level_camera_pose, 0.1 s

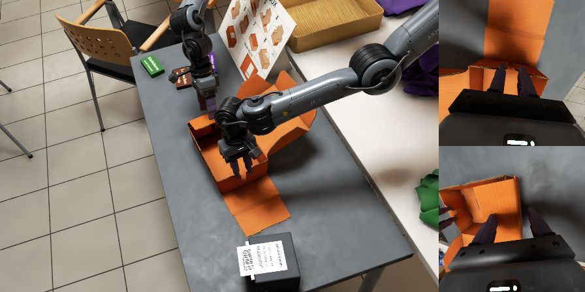R -144 951 884, 3 94 -35, -42 33 85, 67. L -45 973 663, 6 99 -16, -91 -1 -41, 28. Base. Camera 1052, -9 79 61, 99 11 0
R464738471503594465458533585067 L489743416506599484409499459028 B500500500

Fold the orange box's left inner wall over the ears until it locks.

R465741467493594467457527586062 L490746416507599485409500459030
